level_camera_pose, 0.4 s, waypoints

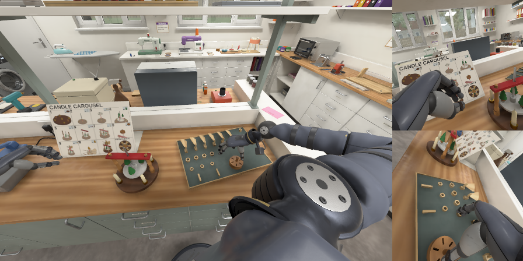R 178 550 407, -1 100 -1, -93 -1 36, 96, tips 15 -9 124, 23 103 125, 7 103 126, -10 40 66, -21 39 60. L -534 426 292, 53 78 34, 0 40 -91, 5, tips 15 -37 125, 21 -57 126, 4 -57 126, -12 -57 122, -28 -60 109. Base. Head -41 43. Camera 638, 0 68 73, 100 0 0
R544638352499600499407499536096t500500500i500500500m500500500r500500500l500500500 L366606323553578534500540409005t500500500i500500500m500500500r500500500l500500500 B500500500 E500500

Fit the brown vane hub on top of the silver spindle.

R555645352500600499407500536096t500500501 L366607323553578534500540408005t500501501l500501500
